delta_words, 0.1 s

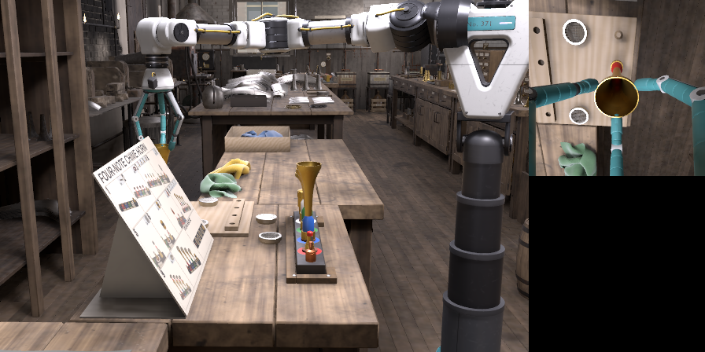R -277 255 1530, 0 100 0, -88 0 48, 49, tips 0 -31 198, 27 16 199, -27 17 199. Base. Camera 471, 0 22 98, 100 1 0

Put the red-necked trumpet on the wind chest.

R up 6 close 15t500519495i475485491m526484491 B500500500
